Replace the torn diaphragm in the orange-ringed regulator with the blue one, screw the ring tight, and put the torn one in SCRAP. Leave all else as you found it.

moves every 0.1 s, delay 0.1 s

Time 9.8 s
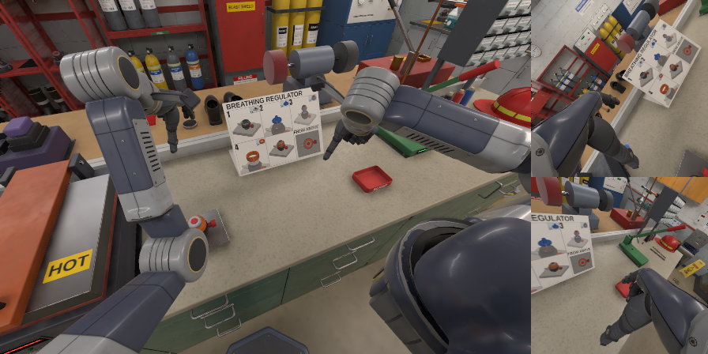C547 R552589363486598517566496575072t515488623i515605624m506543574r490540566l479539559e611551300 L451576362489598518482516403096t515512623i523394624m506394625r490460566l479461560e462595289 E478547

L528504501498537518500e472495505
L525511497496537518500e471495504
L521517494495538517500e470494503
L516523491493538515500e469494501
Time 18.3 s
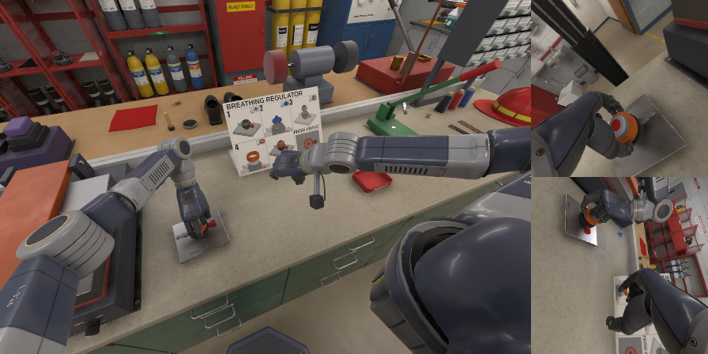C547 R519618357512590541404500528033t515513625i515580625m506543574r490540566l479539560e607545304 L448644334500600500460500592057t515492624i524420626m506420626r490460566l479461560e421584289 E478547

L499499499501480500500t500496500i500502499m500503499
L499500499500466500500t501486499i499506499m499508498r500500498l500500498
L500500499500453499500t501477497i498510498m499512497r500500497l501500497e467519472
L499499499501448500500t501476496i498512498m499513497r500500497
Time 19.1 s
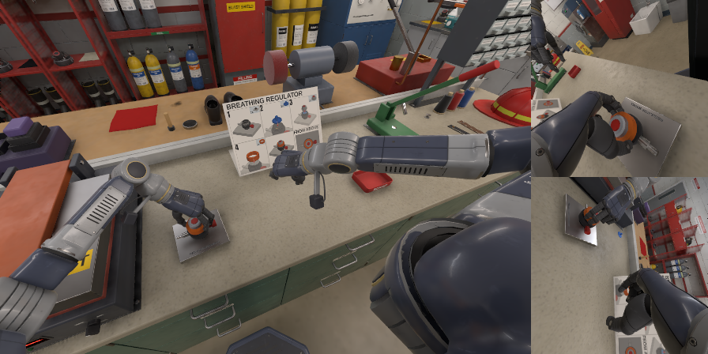C547 R519618358512590541404500528033t515513625i515580625m506543574r490540566l479539560e607545304 L448644334499600500400499494051t514487624i525422625m507420625r490460561l479460555e400598267 E478547

L497500499501447500500
R499499499 L497500499501448500500t502477496r500499497l500499498e496517468
L497499499500450500500
L496499498500452500500
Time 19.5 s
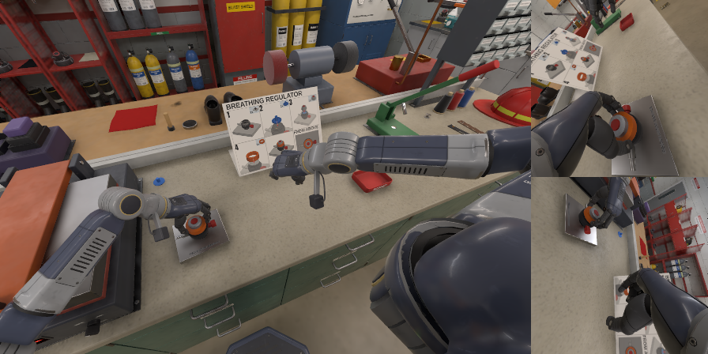C547 R519618358512591541404500528033t515513625i515580625m506543574r490540566l479539560e607545304 L448644334500600500434500425051t515487624i524421625m506419625r490459558l479459553e396607249 E478547

L496500498500452501500r499499499l500499499
L497500498500450502500
L497499497500448502500
L496499497500446501500i498516497r500499499l500500499e529512524
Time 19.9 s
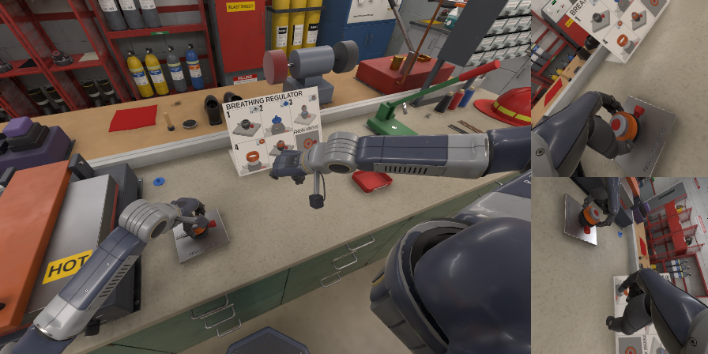C547 R519618358512591541404500528033t515513625i515580625m506543574r490540566l479539560e607545304 L448644335501600500502500400051t516487624i525421625m506419625r490458557l478458551e402616246 E478547

L496499497500446501500e529505532
L497499496500446502500t498477496r500499499e531499537
L497499496499446501500e534495539
L498499495499456501500e529494531
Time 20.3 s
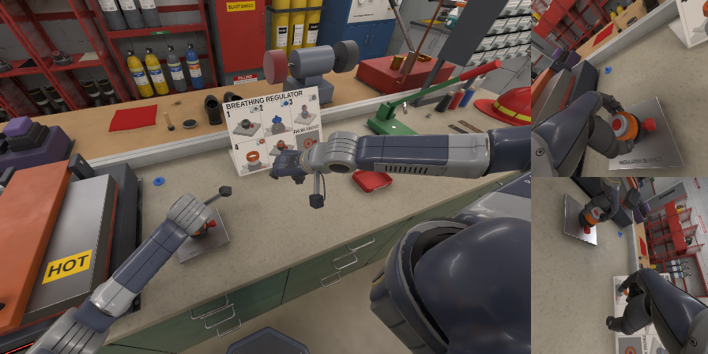C547 R519618357512590541404500528033t515513625i515580625m506543574r490540566l479539560e607545304 L448644335501600501574500433051t518487624i525421625m506420625r490457556l478458551e415619258 E478547

L499499495499472502500
L501499496499483501500e501483520
L501499496499486500500t496476496i498514498m500514497e479461529
L499499495499486501500e476451532
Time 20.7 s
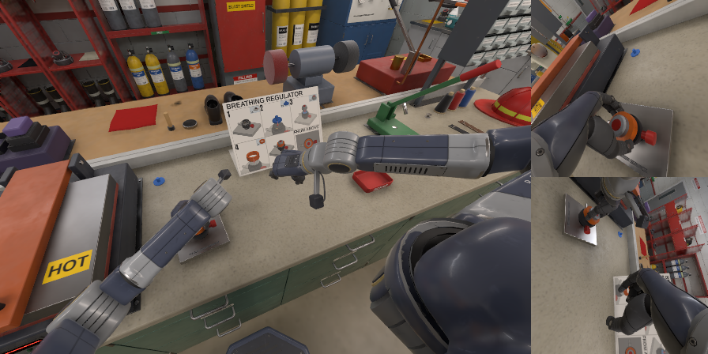C547 R519618357512590541404500528033t515513625i515580625m506543574r490540566l479539560e607545304 L448644335501600502595500468051t516487624i525422625m506420625r490457556l478458551e423615269 E478547

L498499494498486501500e487460525
Le496479513
hold
L499499494499500500500
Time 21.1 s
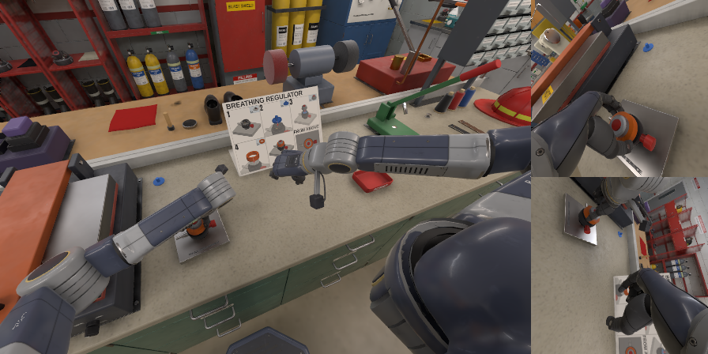C547 R519618357512591541404500528033t515513625i515580625m506543574r490540566l479539560e607545303 L448644335500600501598500483051t515488624i525422625m507420626r490457556l478458551e416599278 E478547

hold
Lt498483498i498510499m499511498
L499500495499501501500t499495500i499503500m500503500
L500500494499503501500t500501500i500499500m500499500
L500500495499505501500t500502500i500498500m500498500
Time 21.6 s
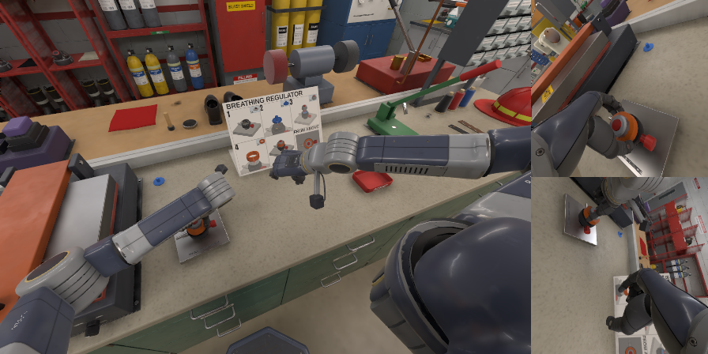C547 R519618357512591541404500528033t515513625i515580625m506543574r490540566l479539560e607545303 L448644335500600501598500483053t516489625i525422626m507420626r490457556l478458551e416599278 E478547

L499501496499509500500t499503500i500497500m500497500
L499500497499522500500t499504500i500496500m500496500
L500500498499535501500t499504500i499493500m499495500r500501502l500501501e473492486
L499499499500544501500t499502500r500502506l501502505
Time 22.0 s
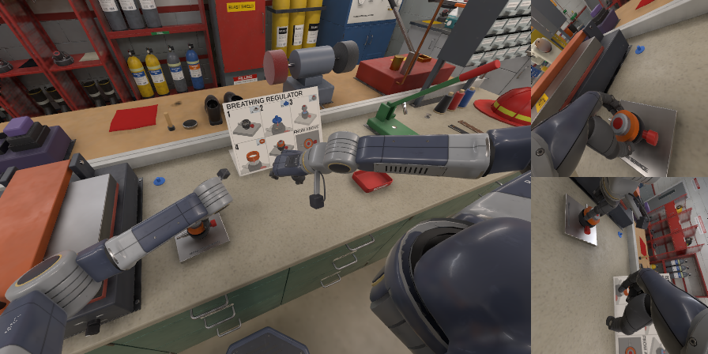C547 R519618358512590541404500528033t515513625i515580625m506543574r490540566l479539560e607545304 L448644334500600500594500465060t516492625i525417626m507416626r490457556l478458551e412599277 E478547

L499500499500549500500i499498500r500501505l501501504e460486472
L499499499500551500500l501501506
L499499498500551500500r500502503e464480467
L500499498500551499500r500502504l500501504
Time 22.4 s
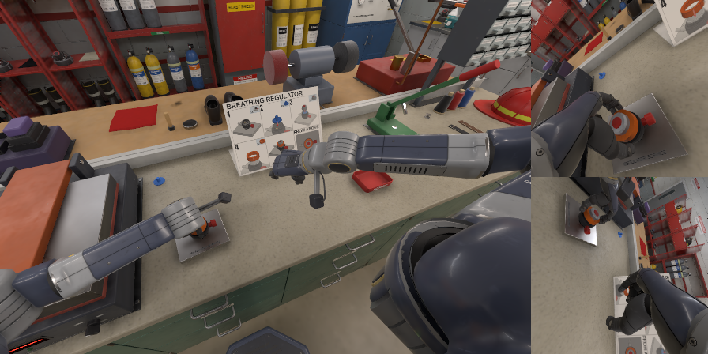C547 R519618358512590541404500528033t515513625i515580625m506543574r490540566l479539560e607545304 L448644334499600500547500412066t515494625i524412626m506413626r490459561l479460556e396593265 E478547

L500500498500549499500l500500502e474472476
L500499499500543500500e481463489
L499499500500536500500r500499501
L499499500500533499500r500499501
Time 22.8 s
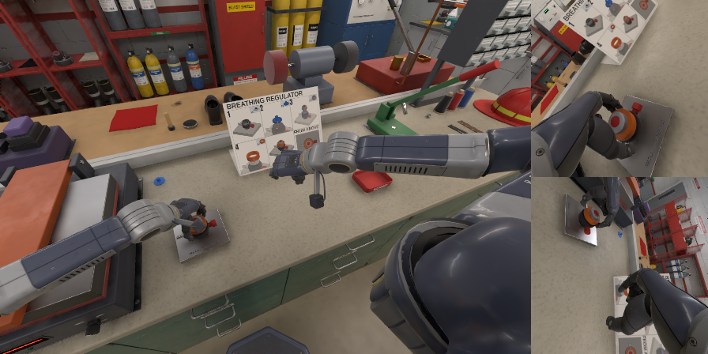C547 R519618358512590541404500528033t515513625i515580625m506543574r490540566l479539560e608545304 L448645334499600500476499403067t515494625i524412626m506413626r490461565l478461560e385580256 E478547

L499499500500531499500
L499498500500530499500
L500499500500530499500
L500499500500533500500e507514508
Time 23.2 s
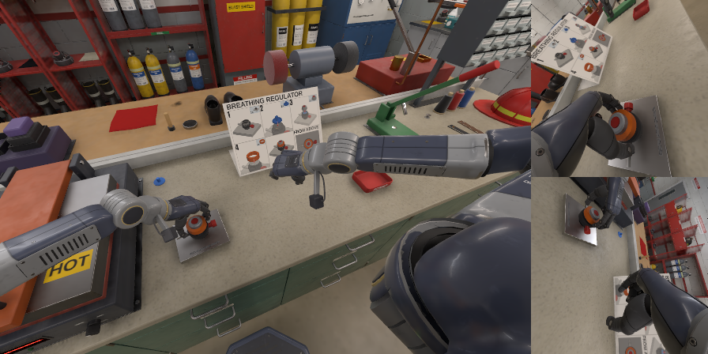C547 R519618358512590541404500528033t515513625i515580625m506543574r490540566l479539560e607545304 L448645334499600500434499425067t515494625i524412626m506412626r490460566l478461560e383574256 E478547

L500499499500537500500
L501499499500540500500e516512522
L501500499500545500500
L500500499500550500500e529501538
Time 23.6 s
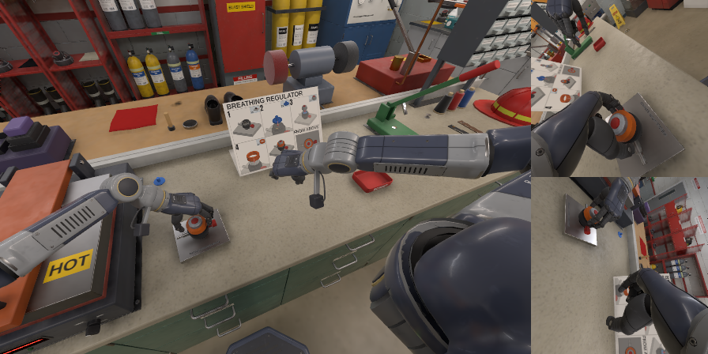C547 R519618358512590541404500528033t515513625i515580625m506543574r490540566l479539560e608545304 L448644334499600500405499470067t515494625i524412626m506412626r490460566l478461560e388580262 E478547

L500500499500551500500
L500499500500551500500e541492542
L500499499500552501500
L500499499500551501500
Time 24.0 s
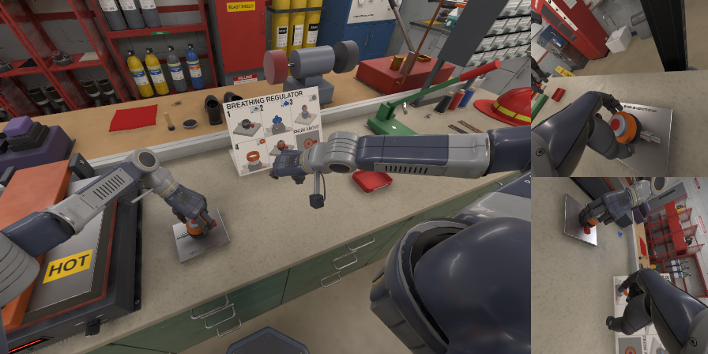C547 R519618358512590541404500528033t515513625i515580625m506543574r490540566l479539560e607545304 L448644334500600500410500544066t515494625i524412626m506413626r490460566l478461560e402579279 E478547

L500499499500546501500e543489527
L499499498500538501500
L498499499500523501500
hold
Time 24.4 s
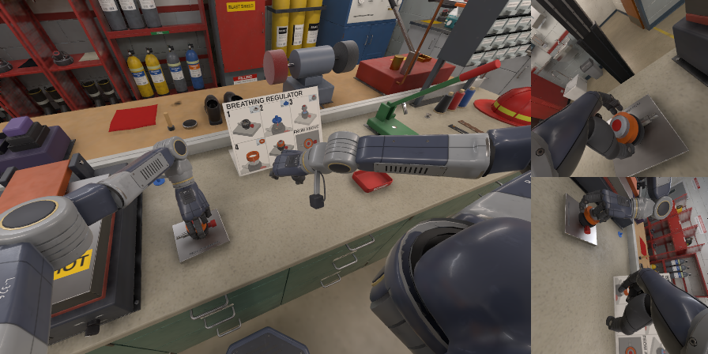C547 R519618358512590541404500528033t515513625i515580625m506543574r490540566l479539560e607545304 L448644334501600500459500591066t515494625i524412626m506413626r490460566l478461560e419575290 E478547

hold
hold
L500500498501499501500t500497500i500503500m500504500
Lt500496500i500504500m500505500
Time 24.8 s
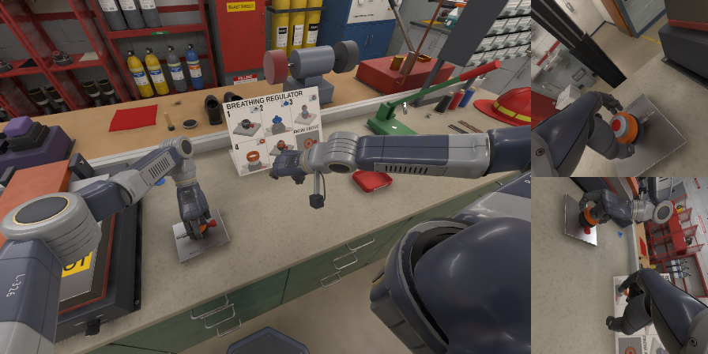C547 R519618358512590541404500528033t515513625i515580625m506543574r490540566l479539560e607545304 L448644334500600500466500594066t515494625i524412626m506413626r490460566l478461560e421575291 E478547

L500499499500498500500t500496500i500504500m500505500
L499499499500498500500t500496500i500504500m500506500
L499500498500497500500t500496500i500504500m500506500
L499500498500494500500t500501500i500505500m500501500
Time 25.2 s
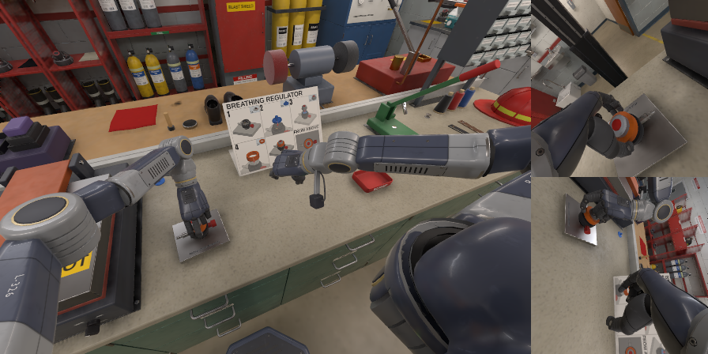C547 R519618358512590541404500528033t515513625i515580625m506543574r490540566l479539560e607545304 L448644334499600500463500593057t515490625i524417626m506419626r490460566l478461560e420575291 E478547

L499499498500487500500i500505500m500500499
L499499498501478500500t500501500i500502500
L500500499501465499500t501492500i499502500m500505499r500500499e470505482
L499500499501453499500t501485499i499506499m500509499r500500497l501500497
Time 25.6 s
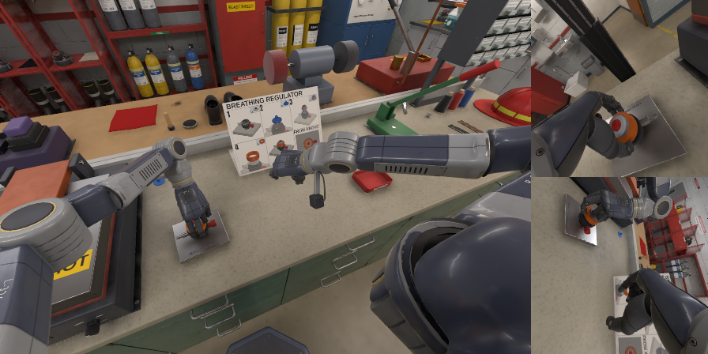C547 R519618358512590541404500528033t515513625i515580625m506543574r490540566l479539560e607545304 L448644334499600500445499584056t515492625i524421626m506419625r490460566l478461560e415576288 E478547

L499499499501448500500t501480498i499510499m500511498e456509465
L499499499500447500500t501482498r500500497
L499499499501446499500r500500497l501500498e461505457
L498499499501447499500l501500498
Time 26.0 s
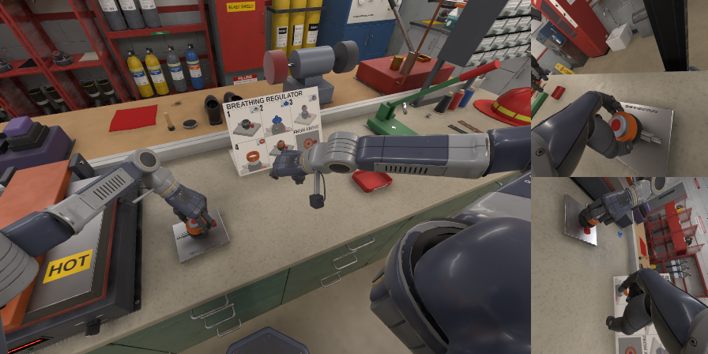C547 R519618358512590541404500528033t515513625i515580625m506543574r490540566l479539560e607545304 L448644334499600500403499524053t514488625i525421626m506420625r490460563l479461557e398580274 E478547

L498499499501451500500r500500497l500500498e474493466
L498499499501454500500i498510498l500500498e479470478
L498499499501462500500r500499497l500500498e488454494
L498499498500474500500e497455504
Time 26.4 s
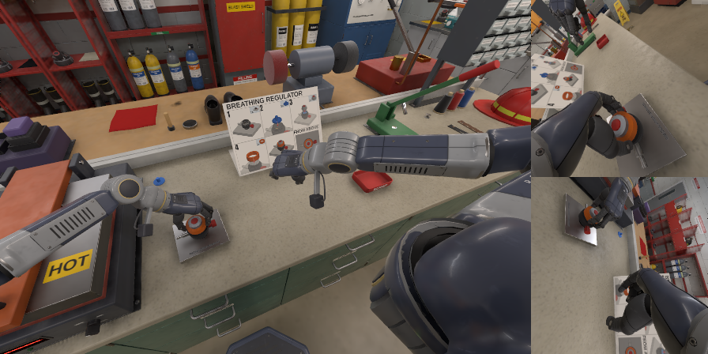C547 R519618358512590541404500528033t515513625i515580625m506543574r490540566l479539560e607545304 L448644335499600500413499451053t515488625i525421626m506420626r490460559l479461554e385575260 E478547

L498499498500482500500m500512497l500499498e503461508
L497499498501483501500
L497500498501483501500r500499499
L497500498500484501500
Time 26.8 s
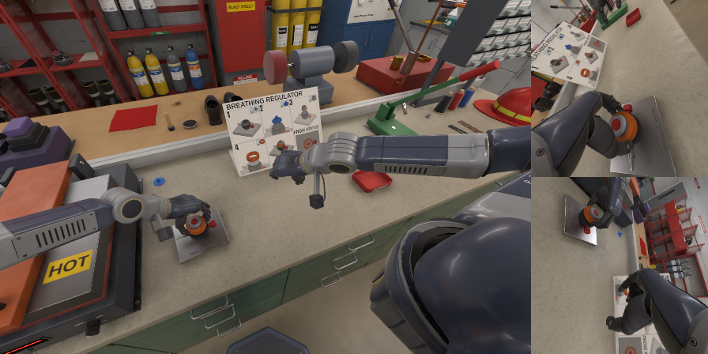C547 R519618358512590541404500528033t515513625i515580625m506543574r490540566l479539560e607545304 L448645334500600500434500424052t515488625i524421625m507420626r490459557l478460552e386557263 E478547

L497499497500484501500t501484498r499499499l500499499e513476511
L498500496500483500500
L498500497500482500500e496511498
L497499497500482501500r500499499
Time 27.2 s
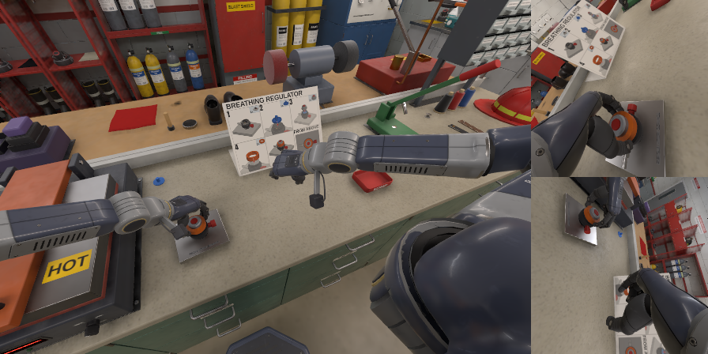C547 R519618358512591541404500528033t515513625i515580625m506543574r490540566l479539560e607545304 L448644334500600500455500411052t515488624i524421625m506419625r490458556l478459551e390547266 E478547

L497499497500482501500
L498500497500481501500
L498500497500474501500e502523505
L498499497500461501500
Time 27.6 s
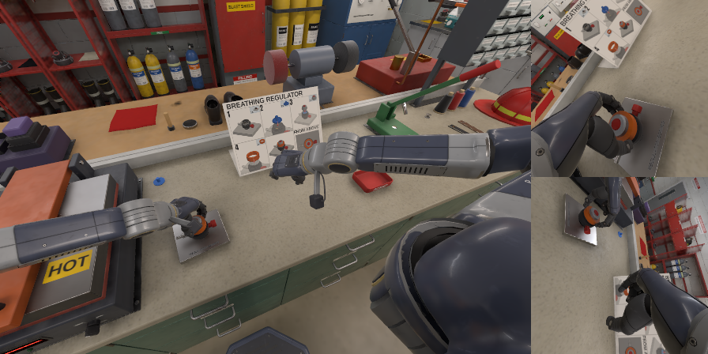C547 R519618357512591541404500528033t515513625i515580625m506543574r490540566l479539560e607545304 L448644334501600500478500402052t515487624i525420625m507419625r490458556l478459551e387557265 E478547

L498499497500451501500e519528524
L498499497500447501500e529523532
L498499497500447502500
L499499497500447502500e537523530
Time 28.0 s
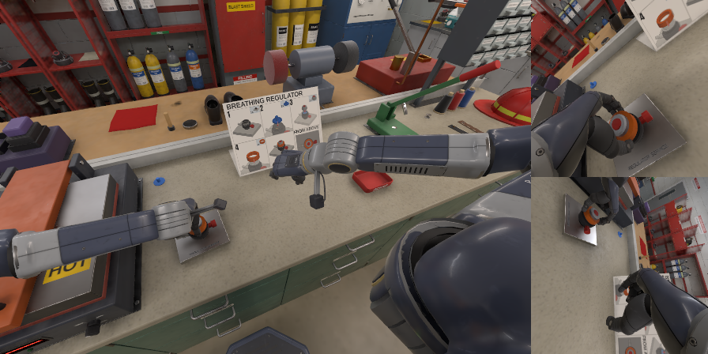C547 R519618357512590541404500528033t515513625i515580625m506543574r490540566l479539560e607545304 L448644335501600500548500412052t516488625i525420625m507420625r490457556l478459551e395568274 E478547

L499499496500449501500
L499499496500454501500e533516520
L499499496499466501500t498484498r500499500
L500499496499484501500
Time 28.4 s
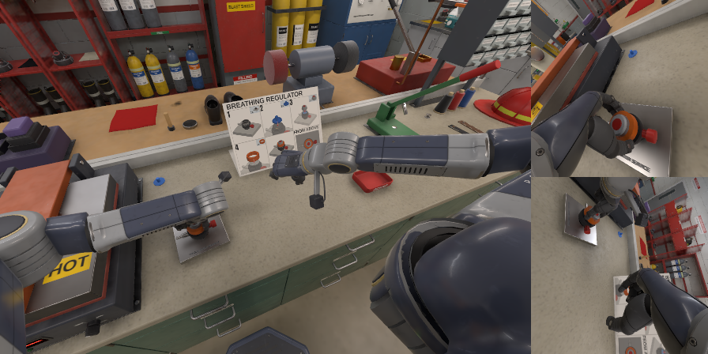C547 R519618357512590541404500528033t515513625i515580625m506543574r490540566l479539560e607545304 L448644335500600501595500469052t517488625i525421625m507420625r490457556l478459551e409577284 E478547

hold
hold
L499499498500500500500
Lt496483498
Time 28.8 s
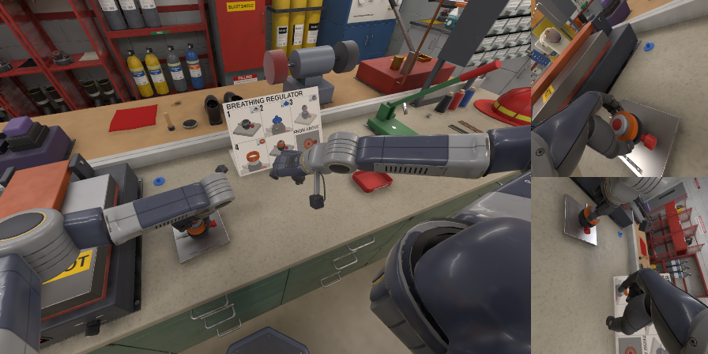C547 R519618357512590541404500528033t515513625i515580625m506543574r490540566l479539560e607545304 L448644334500600501599500483052t517488624i525421625m507420625r490457556l478459551e412579286 E478547

hold
hold
L500499497499502501500t498489499i499506500m500507499
L500499496499503501500t500497500i500501500m500502500
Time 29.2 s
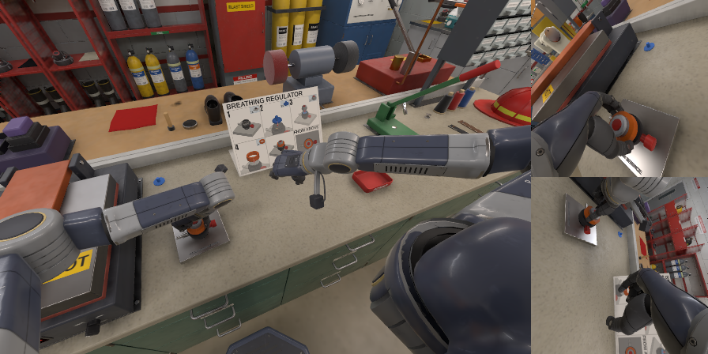C547 R519618357512590541404500528033t515513625i515580625m506543574r490540566l479539560e607545304 L448644335501600501599500484052t516488624i524421625m507421625r490457556l478459551e412579286 E478547

L500499496499505501500t500501500i500499500m500499500
L500499496500509501500t500502500i500498500m500498500
L500499497500521500500t499504500i500497500m500497500
L499499498500534500500t499505500i499495500m500495500r500501501l500500501e479486489
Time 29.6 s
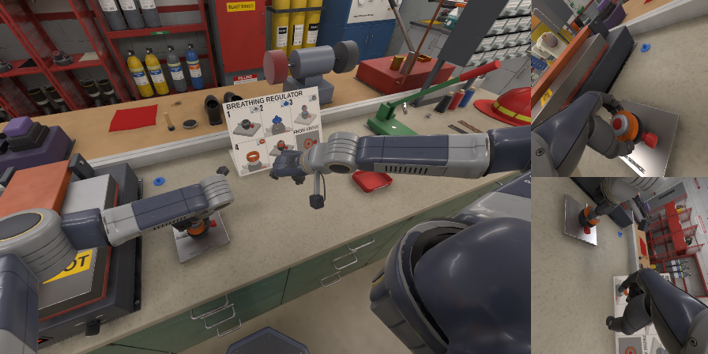C547 R519618358512590541404500528033t515513625i515580625m506543574r490540566l479539560e607545304 L448644334500600501597501476056t517490625i525418625m507418626r490457556l478459551e411578285 E478547

L499499499500543501500i499494500m500494500r500502504l500501503
L499500499500549500500t499501500i499497500m500497500r500501503l501503504e467481476
L500500499499551500500r500501506l501502505
L499499499500551500500e468478469
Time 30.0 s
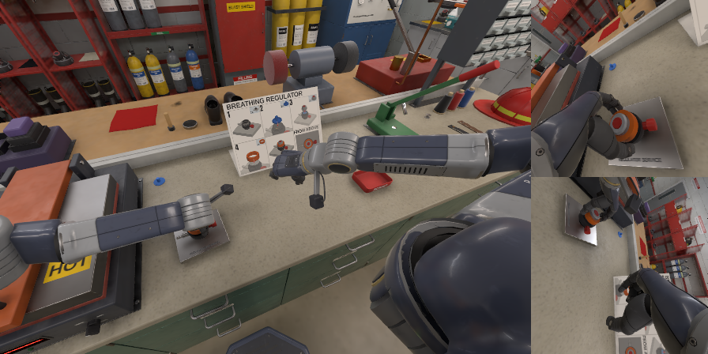C547 R519618358512590541404500528033t515513625i515580625m506543574r490540566l479539560e607545304 L448644334500600500565500424067t516494625i524412625m507412626r490458559l478460554e399571278 E478547

L499499498500551500500l501500502
L499499498500549500500r500500502l500500502e481470476
L500499499500538499500r500500502l500500502
L499499500501525499500
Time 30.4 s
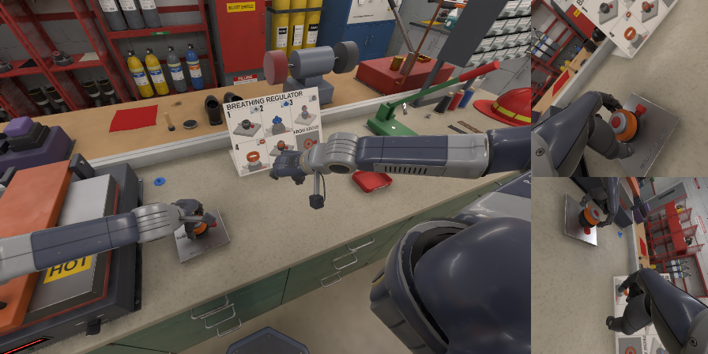C547 R519618358512590541404500528033t515513625i515580625m506543574r490540566l479539560e607545305 L448645334499600499494499400066t515494625i524413625m507413626r490459564l479461558e388561266 E478547

L499499500500519499500r500501501
L500499499500518500500r500501501
L500499499500518500500
L499499500500517500500e508485506
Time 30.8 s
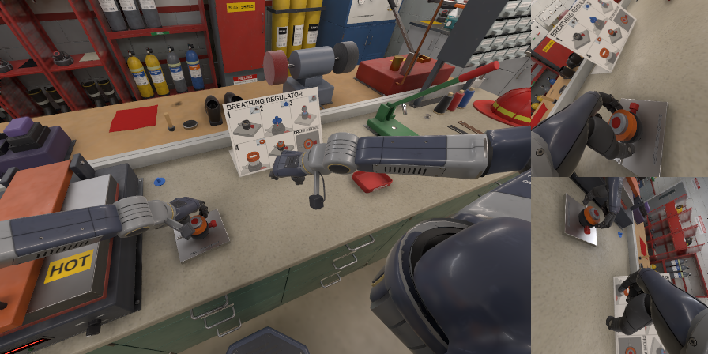C547 R519619358512590541404500528033t515513625i515580625m506543574r490540566l479539560e607545304 L448645334499600500461500408066t515494625i524413625m507413626r490460565l478461559e389551266 E478547

L499499501501516500500l500500501
L500500499500516500500
L500499498500516500500e484541485
L500499498500516499500e486545484
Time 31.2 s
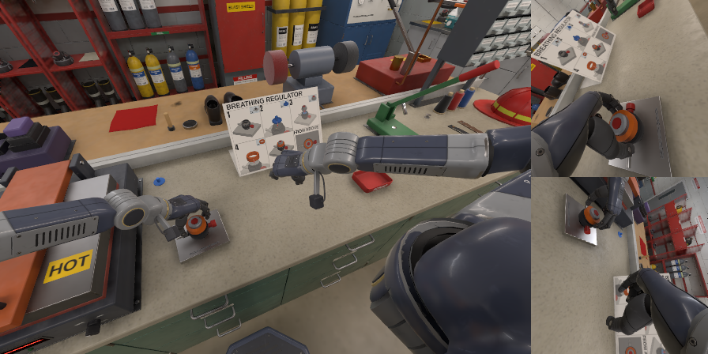C547 R519618358512590541404500528033t515513625i515580625m506543574r490540566l479539560e607545304 L448644335499600500439499421066t515494625i524413625m507413626r490460566l478461560e388551265 E478547

L500500498500516500500e492540488
L501500498500517500500e498538493
L501499499500527500500e505546498
L500500499500538500500
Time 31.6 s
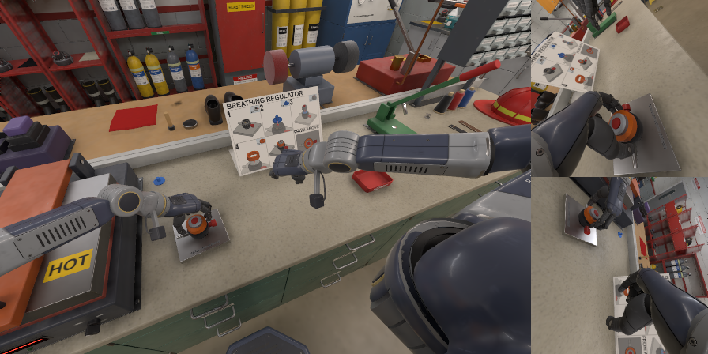C547 R519618358512590541404500528033t515513625i515580625m506543574r490540566l479539560e607545304 L448644334500600500421500438066t515494625i524413625m507413626r490460566l478461560e384568260 E478547

L499500499500546500500
L500500499500550501500
L501500499500551501500
L501499499500551501500e539493544
